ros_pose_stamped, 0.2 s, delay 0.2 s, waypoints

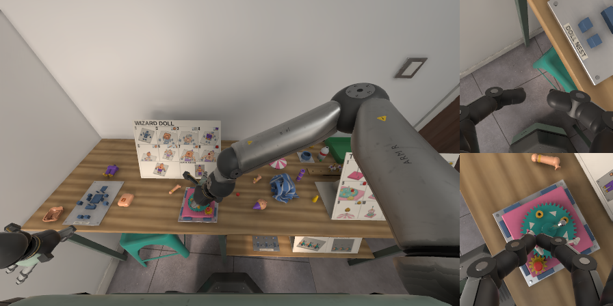R 425 131 125, 27 45 -85, 91 -41 7, 0, tips 0 -9 145, 23 100 132, 0 6 147, -23 103 129. L 275 598 72, 26 36 -89, 82 -58 1, 20, tips 0 20 129, 23 -103 129, 0 -18 130, -23 -103 129. Base. Head 0 46. Camera 133 3 677, 69 0 -72, 0 -100 0
right_pose: {position: {x: 0.4254, y: 0.1310, z: 0.1246}, orientation: {x: -0.804, y: -0.528, z: -0.247, w: 0.119}}
right_gripper: {position: 0.0000}
right_thumb: {thumb_x: 0.0000, thumb_y: -0.0092, thumb_z: 0.1454}
right_index: {index_x: 0.0230, index_y: 0.0998, index_z: 0.1317}
right_middle: {middle_x: 0.0000, middle_y: 0.0060, middle_z: 0.1474}
right_ring: {ring_x: -0.0230, ring_y: 0.1025, ring_z: 0.1290}
left_pose: {position: {x: 0.2747, y: 0.5984, z: 0.0718}, orientation: {x: -0.864, y: -0.447, z: -0.206, w: 0.103}}
left_gripper: {position: 0.0202}
left_thumb: {thumb_x: 0.0000, thumb_y: 0.0199, thumb_z: 0.1287}
left_index: {index_x: 0.0230, index_y: -0.1025, index_z: 0.1291}
left_middle: {middle_x: 0.0000, middle_y: -0.0180, middle_z: 0.1305}
left_ring: {ring_x: -0.0230, ring_y: -0.1027, ring_z: 0.1287}
base: {forward: 0.0000, left: 0.0000, turn_left: 0.000}
head: {pan: 0.000, tilt: 0.802}

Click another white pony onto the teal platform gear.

right_pose: {position: {x: 0.4192, y: 0.1300, z: 0.1086}, orientation: {x: -0.804, y: -0.528, z: -0.247, w: 0.118}}
right_thumb: {thumb_x: 0.0000, thumb_y: -0.0027, thumb_z: 0.1425}
right_index: {index_x: 0.0230, index_y: 0.0947, index_z: 0.1357}
right_middle: {middle_x: 0.0000, middle_y: -0.0049, middle_z: 0.1427}
right_ring: {ring_x: -0.0230, ring_y: 0.0947, ring_z: 0.1358}
left_pose: {position: {x: 0.2754, y: 0.5985, z: 0.0718}, orientation: {x: -0.864, y: -0.447, z: -0.206, w: 0.103}}
left_gripper: {position: 0.0206}
left_thumb: {thumb_x: 0.0000, thumb_y: 0.0206, thumb_z: 0.1288}
left_index: {index_x: 0.0230, index_y: -0.1021, index_z: 0.1297}
left_middle: {middle_x: 0.0000, middle_y: -0.0183, middle_z: 0.1304}
left_ring: {ring_x: -0.0230, ring_y: -0.1027, ring_z: 0.1284}
base: {forward: 0.0000, left: 0.0000, turn_left: 0.001}
